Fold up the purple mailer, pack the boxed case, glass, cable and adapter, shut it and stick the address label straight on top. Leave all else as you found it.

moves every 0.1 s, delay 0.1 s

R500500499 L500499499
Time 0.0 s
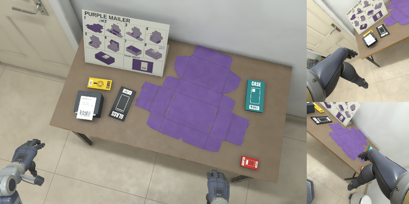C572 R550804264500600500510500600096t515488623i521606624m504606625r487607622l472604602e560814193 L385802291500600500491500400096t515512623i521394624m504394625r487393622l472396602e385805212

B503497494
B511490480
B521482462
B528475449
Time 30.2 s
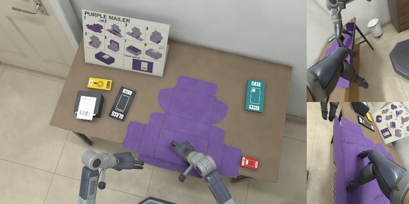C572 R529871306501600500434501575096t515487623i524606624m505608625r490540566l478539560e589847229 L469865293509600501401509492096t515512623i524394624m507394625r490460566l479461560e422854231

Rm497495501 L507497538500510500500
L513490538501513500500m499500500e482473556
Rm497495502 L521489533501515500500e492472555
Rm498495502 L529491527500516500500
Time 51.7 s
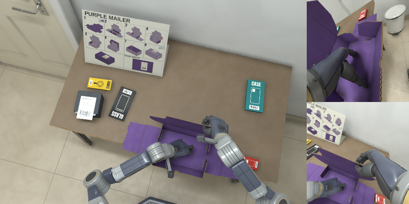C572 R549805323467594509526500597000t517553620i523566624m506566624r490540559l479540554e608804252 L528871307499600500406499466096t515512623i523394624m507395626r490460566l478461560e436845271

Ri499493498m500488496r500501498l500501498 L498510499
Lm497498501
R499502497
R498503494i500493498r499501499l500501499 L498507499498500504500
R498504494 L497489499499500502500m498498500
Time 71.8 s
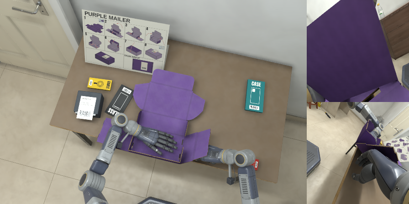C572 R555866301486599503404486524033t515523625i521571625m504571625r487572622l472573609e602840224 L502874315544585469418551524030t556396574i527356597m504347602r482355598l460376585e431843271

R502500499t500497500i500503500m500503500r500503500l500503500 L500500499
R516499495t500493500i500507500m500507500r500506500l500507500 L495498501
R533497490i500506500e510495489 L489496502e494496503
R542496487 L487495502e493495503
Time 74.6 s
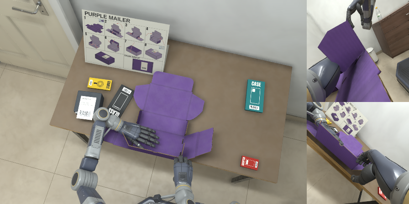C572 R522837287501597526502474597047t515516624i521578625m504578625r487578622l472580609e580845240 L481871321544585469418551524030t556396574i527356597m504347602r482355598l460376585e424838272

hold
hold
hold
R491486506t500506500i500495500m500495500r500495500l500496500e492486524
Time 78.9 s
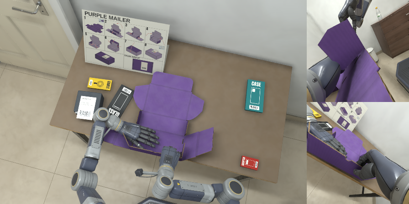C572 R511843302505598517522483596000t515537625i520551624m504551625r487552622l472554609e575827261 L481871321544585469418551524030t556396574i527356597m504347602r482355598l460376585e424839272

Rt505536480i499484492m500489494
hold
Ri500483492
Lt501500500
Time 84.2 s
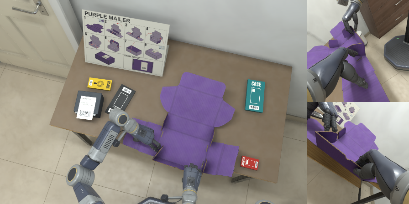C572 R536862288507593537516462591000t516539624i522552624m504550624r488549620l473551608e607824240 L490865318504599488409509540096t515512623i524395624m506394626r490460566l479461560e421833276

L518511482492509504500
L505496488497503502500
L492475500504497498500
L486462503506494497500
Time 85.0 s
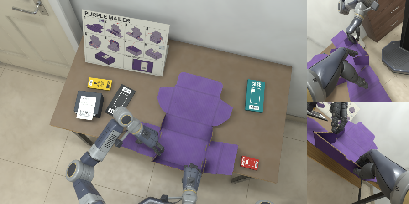C572 R536862288507593537515462591000t516539624i522552624m504550624r488549620l473551608e607824240 L492849312503599487409508541096t515512623i524395625m506394626r490460566l479461560e421828280

L535488501505490501500
Rt501536480i497481490m501491495r501497499 L541492502506489502500
L542493502507488502500
L529495501505492501500
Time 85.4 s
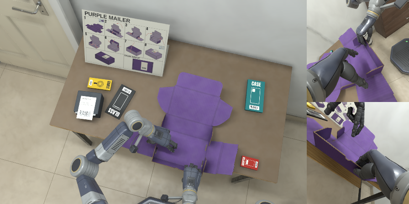C572 R536862288507593537515462591000t516539624i521552624m504550624r488549620l473551608e607824240 L508844314502600496404503527096t515512623i524394624m506394626r490460566l479461560e426826285

L512498500503497499500
L501500500501499499500
L499500499
hold
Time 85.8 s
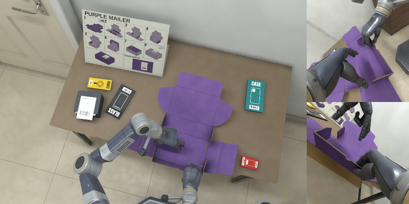C572 R536862288507593537515462591000t515540624i521552624m503550624r488549620l473551608e607824240 L513843314502600500402502522096t515512623i524394624m506394626r490460566l479461560e429825287

hold
hold
R499500500
hold
Rr500496498
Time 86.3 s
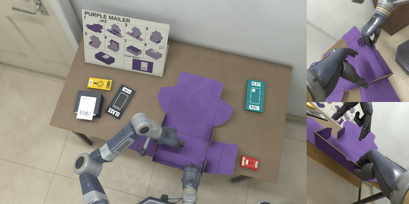C572 R536862288507593537515462591000t515540624i521552624m503550624r488549620l473551608e607824240 L513843314502600500402502522096t515512623i524394624m506394626r490460566l479461560e429825287

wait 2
R500499498500498500500 L511507501500499500500e505499502
R501499498500497500500 L520517503500497500500e511501503
R501500498500497501500 L517526501
R500500498500497501500 L508533499
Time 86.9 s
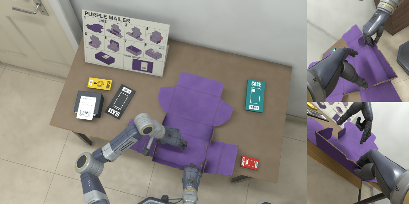C572 R536862288506593537513462592000t515540624i521552624m503550624r488549620l473551608e608823239 L518847315502600499402502520096t515512623i524394624m506394626r490460566l479461560e431825288

R500499498500498500500 L502534499
L500533499
R499500499 L500532499
L500529499e500509492
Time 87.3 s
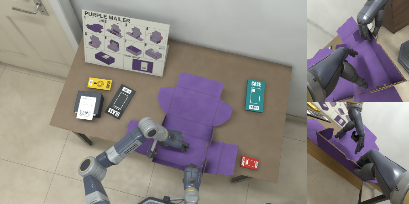C572 R536862287504593537511463592000t515540624i520552624m503550624r488548620l473551608e609821239 L520862315502600499402502519096t515512623i524394624m506394626r490460566l479461560e433832283

L500522499
L499514499
L499507499
hold
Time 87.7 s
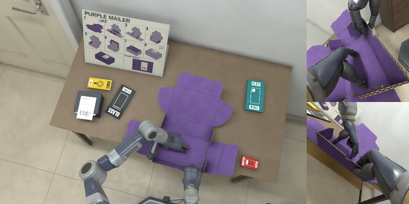C572 R536862287504593537511463592000t515540624i520552624m503550624r488548620l473551608e609822239 L520872315503600499402503519096t515513623i524394624m506394625r490460566l479461560e433836280

hold
Rt499519492i499490495m501496498r500498499
Rt499500500i500499500m500499500r500499500
Rt500499500i500502500m500501500r500502500l500502500
Rt500498500i501503500m500503500r500503500l500503500
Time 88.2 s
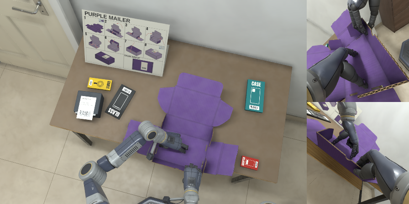C572 R536862287504593537511463592000t515537625i520553625m503551625r488548620l473551608e609822239 L520872315503600500402503519096t515513623i524394624m506394625r490460566l479461560e433836279

Rt500498500i500504500m500504500r500505500l500505500 Lt501499500
Rt500493499i500508500m500511500r500508500l499508500
Rt500485500i500516501m500516501r500520501l500514501
Rt500481500i501520501m500518501r500523502l499520501
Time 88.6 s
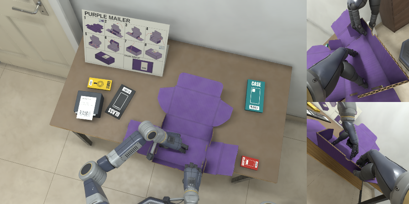C572 R536862287504593537511463592011t515533624i520559624m503558624r488555620l473558608e609822239 L520872315503600500402503519096t515512623i524394624m506394625r490460566l479461560e433836279

Rm500515500l499515501
Rm500510500r500510501l500512500
Rr500504500l500507500
Rm501502500
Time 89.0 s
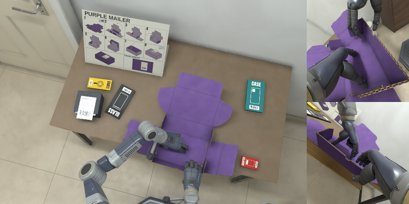C572 R536862287504593537511463592045t515516624i521577626m503576625r488577622l472577610e609822239 L520872315503600500402503519096t515512623i524394624m506394625r490460566l479461560e433836279

hold
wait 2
Lt501500499
R500490496 Lt500501499
R499473490 Lt500503498
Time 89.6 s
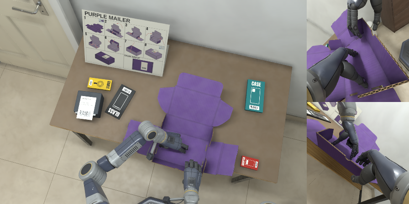C572 R536862287504593537511463592047t515515624i521577626m504577625r488578622l472580610e609822239 L520872315503600500402503519096t515512622i524394624m506394625r490460566l479461560e433836279

R505462491499502502500e503493501 Lt500504498
R515459501496504505500e511489493 Lm499500501
R523459511494506508500e516488486 L502501495
R527459517494507509500e515488485 L505497487500501502500t500499501
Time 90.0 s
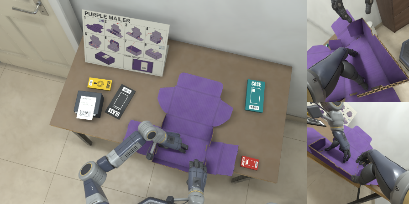C572 R540845286501594533517467593047t515515624i521577626m504577625r488578622l472580610e612819238 L520872315504600500402504519096t515516620i524394624m506393625r490460566l479461560e433836279

R524461522494506509500e511486492 L509495476500502502500t500498502m501499501
R519463527494504509500 L513496468500503501500t500497502
R513464532495502508500 L511499465500502501500t500498502m501500500
R509465537496500508500 L506501465500499501500m500500499
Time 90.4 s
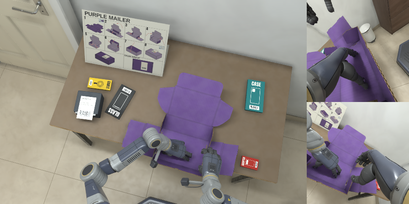C572 R550828297490597524528480594047t515515624i521577626m504577625r488578622l472580610e617813234 L525871304502600500402502522096t515513622i524394624m506393626r490460566l479461560e433838278

R506466541495499508500e496482519 L503501477500494500500
R506467541495499508500e494479521 L502499497500488500500
R506467541496500508500e493478521 L501498510500484500500
R506468541496500507500 L501497513500483500500
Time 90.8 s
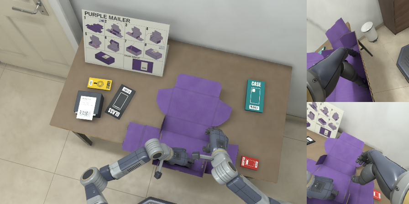C572 R552813315478596515528491596047t515515624i521577626m504577625r488578622l472580610e615805242 L527871298501600500400501509096t515512623i524394624m506393625r490460566l479461560e433842273

R504475531497499506500 L501498512500483500500
R502488513 L501500511500484501500e501500501
L500501509500484503500
L499501507500484504500
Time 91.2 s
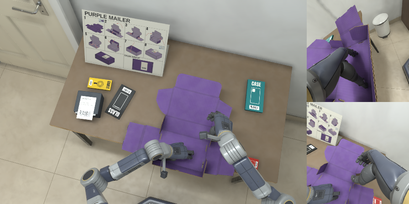C572 R553805326471595511528497596047t515515624i521577626m504577625r488578622l472580610e611798250 L527871303501600500401501486096t515512623i524394624m506393625r490460566l479461560e433843272

R500501499 L499504506500486504500
L498508504499491503500m500501500
L498510503499495502500
L497510503
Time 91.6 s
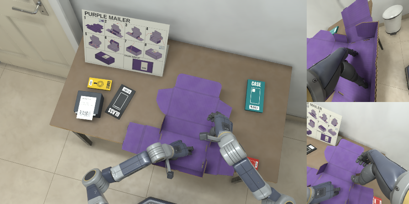C572 R553805325471595512528497596047t515515624i521577626m504577625r488578622l472580610e611798249 L527871306498600499406497467096t515512623i524394624m509393624r490460566l479461560e435843272

Lm496501502
L497509502499499504500
Lm495502503
hold
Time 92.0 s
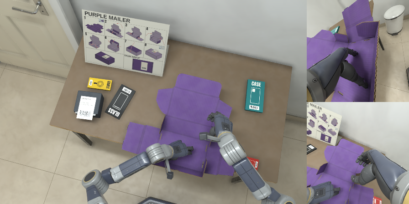C572 R553805325471595512528497596047t515515624i521577626m504577625r488578622l472580610e611798249 L527871306499600500406499466096t515512623i524394624m510393624r490460566l479461560e435844271

Lm494502503
Lm493502503
R500500502
Lm492501502
Lm492501502
Lm492502502
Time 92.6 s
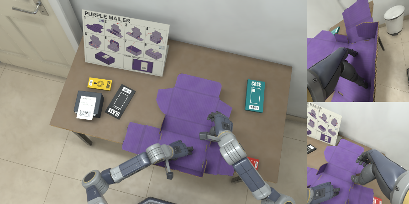C572 R553805326471595512528497596047t515515624i521577626m504577625r488578622l472580610e611798250 L527871306499600500406499466096t515512623i524394624m508393625r490460566l479461560e435844271

hold
Ri500501500
Rt500497501i500505501m500502501r500499500 Lm496504501
Rt500489501i501513501m500509501r500486494l501495500 Lm496505501
Rt500480500i502522500m501519501r501467476l504475491
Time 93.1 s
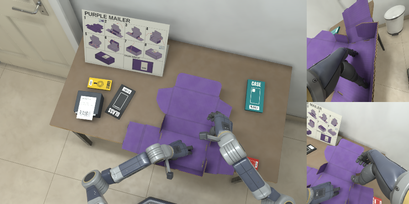C572 R553805326471595512528497596048t515515625i521579626m504578625r488578622l472580610e611798250 L527871306499600500406500466096t515512623i524394624m505392625r490460566l479461560e435844271

Rt500477498i502521498m502524500r502465457l507459471 Lm497505502
Rt500483497i501513498m502520499r500478454l505467455 Lm497505502
Rt500491498i501507498r500495472l502485461 Lm497506502
Rr501499490l501498481
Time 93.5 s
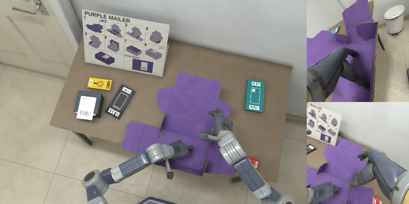C572 R553805326471595512528497596096t515491624i523603625m506602626r488540580l478540582e611798250 L527871306499600500406499466096t515512623i524394624m505392625r490460566l479461560e435844271

Rr501500498 Lm497506502
Rr501500498l501500498 Lm498507502
Rr500501497 Lm498507503
R501500507t500505501i500490501m500494500r500500497l500501497 L496509501499499503500
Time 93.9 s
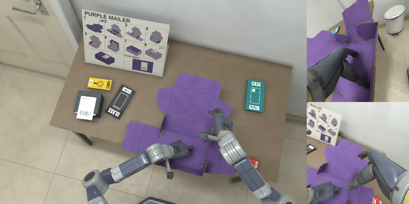C572 R553805326471595512528497596096t515488623i524606624m506606625r490540569l479538562e611798250 L527871306499600500406499466096t515512623i524394624m506392625r490460566l479461560e435844271

R505499527t500511501i500484501m500488500r500500498 L495509500502500499500
R508498544499500501500t500511501i500485501m500488500e486491517 L495508500506500495500m498507502
R508498551499499502500t500513500i500488500m500488500e482487521 L495506499508500495500m498508502
R508497552t500512500i500495500m500488500e479486522 L496506498509500497500
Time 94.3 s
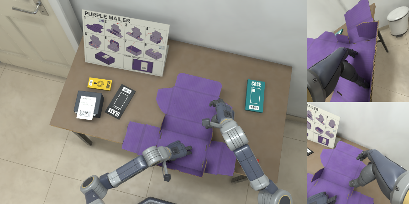C572 R556805340470595510528498596078t515499624i524590625m506594625r490540566l479539560e608796254 L527872307507600507406509466096t516513623i524394624m504395627r490460566l479461560e433847265

R509497551500499501500t500506500i500495500m500494500 L496507497511501497500m500504500
R509497549t500506500i500497500m500495500 L497507498511501496500t498499500
R507497545500500501500t500505500i500497500 L497507499t498498500m501503500
R507497542t500501500i500499500m500499500 Lm502502500
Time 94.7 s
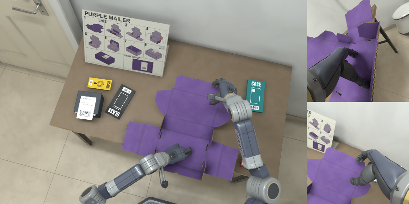C572 R560804362468594508526500597061t515508624i524583625m506585625r490540566l479539560e596790264 L527871306512597522407519468096t516513623i524394624m504396626r490460566l479461560e431852255

R505499530501500501500t500504500i500497500m500497500
R501499512t500501500i499500500m500499500 Lt498499500
Rt500501500i500501500m500499500 Lt497499500m502501500
Rt500499500i500501500
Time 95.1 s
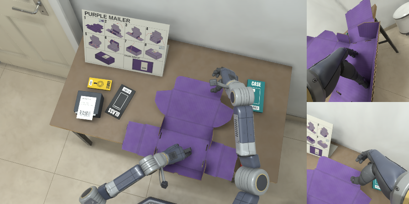C572 R561803372467594508525500597056t515512624i523582625m506583625r490540566l479539560e585784270 L526871306512597522407519468096t516512623i524394624m505395626r490460566l479461560e431852254

Lm502501500
Lt497500499m502500500
Lt497502498
R499501499 Lt496504498
Lm501499500
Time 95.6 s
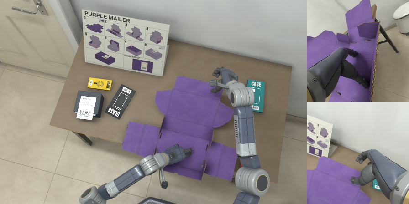C572 R561803372467594509526500597057t515511624i524583625m506583625r490540566l479539560e585784270 L526871306512597522407519468096t516511622i524394624m507395625r490460566l479461560e431852254

R499500499
L498506501
Lm500498500
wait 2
Lm500498500
hold
R499501499t500503500i500498500m500497500 Lt498502499
R499515498t500505500i500495500m500495500
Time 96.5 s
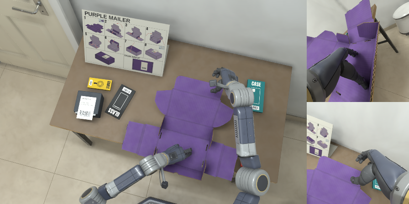C572 R561803372467594509526500597057t515511624i524583625m506583625r490540566l479539560e585784270 L526871306512597522407518468096t514513621i524394624m507394625r490460566l479461560e431852254

R499532497m500495500
R497530490t500504500i500495500m500495500e514521493 L498506502500501501500m499499500
R494515481t500504500i500495500m500495500 L499506502499500502500
R492496470t500504500i500495500m500495500 L499506502498500503500t498502499
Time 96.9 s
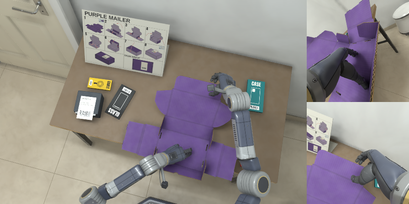C572 R561813370467594509526500597047t515516624i524578625m506578625r490540566l479539560e590791268 L526872306511597522407518468096t515514621i524394624m507394625r490460566l479461560e431852254

R489482463t500504500i500495500m500495500 L498506502496500504500t499502499
R488479461t500504500i500495500m500495500 L498506503494500505500
R489484463t500504500i500495500m500495500e517500487 L499506503492500506500
R490492467t500504500i500495500m500495500e515500488 L499506504489500507500
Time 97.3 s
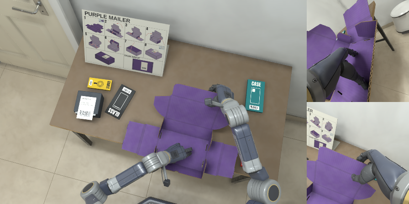C572 R557808355467594510526499597036t515520624i524572626m506571625r490540566l479539560e599795261 L527872306505599516407510466096t514514621i524394624m507392625r490460566l479461560e433850261

R490499469t500504500i500494500m500495500 L499506504486500508500
R490501469t500504500i500500499m500495500 L499506502490501506500t500501500m499501501
R491500467t500505500i500502500m500495500 L499508501495500504500t501498502
R491499466t500505500m500499500 L498509500497500504500t502497502m498502502
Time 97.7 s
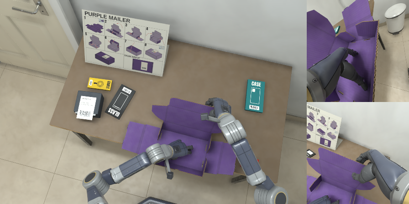C572 R553807342467594510526499597027t515524624i524567626m506566626r490540566l479539560e605797256 L527871307498600501406499465096t513516620i524394624m508392624r490460566l479461560e435845271

R490500466t500505500e509503490 Lt501497502
R489501466t500505500e509501490 Lm498502503
R490502467t499505500m500498499 Lm498502503
R493502478t499505500 Lm497502503
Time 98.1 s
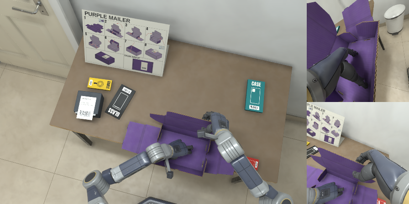C572 R549805325467594510526499596023t516531625i524570626m506567626r490540565l479539560e610799251 L527871307499600500406499466096t515512623i524394624m507393624r490460566l479461560e435845271

Rt500504500 Lm497502502
R499501500t500504500
Rt500504500
R499501500t500504500 Lm497503502
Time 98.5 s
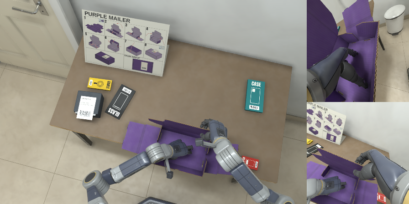C572 R547805320467594509526499597017t515536625i524570626m506566626r490540565l479539560e611800249 L527871307499600500406499466096t515512623i524394624m507393625r490460566l479461560e435845271

Rt500504500
Rt500505500
Rt500502499i500497500m500497499
Rt501510495i499493498m500493497r500501499l500500498
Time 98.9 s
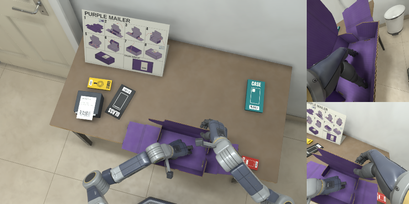C572 R547805319467594509526500597012t515541625i524570626m506566626r490540565l479539560e611800249 L527871307499600500406499466096t515512623i524394624m506393625r490460566l479461560e435845271

Rt502518491i499489497m499488495r500500497
Rt503522488i498488496m499486494r500500497l501500497
Rt502518491r500500497
Ri499493498r500500497l501501497
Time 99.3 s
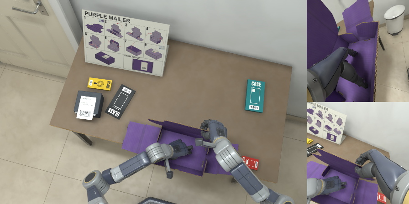C572 R547806320467594509526500597000t516548621i523562624m506562624r490540563l479539557e611800249 L527871307499600500406499466096t515512623i524394624m506393625r490460566l479461560e435845271

hold
Rt503517491r500500497l500500498
Ri499492498m500488495l500500498
Rr500501497l500500498
R500502501
R500504503m499488495l500501498 Lm497503502
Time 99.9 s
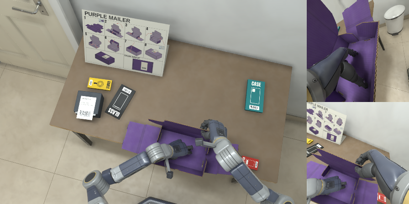C572 R547806320467594509526500597000t516549621i523562624m507562624r490540558l479540553e611800249 L527871307499600500406499466096t515512623i524394624m506393625r490460566l479461560e435845271

R500505503 L497497500498500503500
Rr499501499 L497476500499500501500
L498457500501500497500m500502500e499485517
L498451498501500496500m502498499e498483518
